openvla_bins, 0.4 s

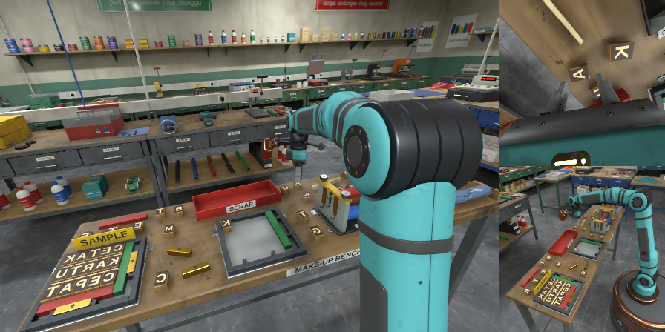R 193 41 912, 5 91 42, -8 42 -90, 52. Camera 498, -5 -90 -43

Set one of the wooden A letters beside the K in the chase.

129 128 129 128 128 128 120
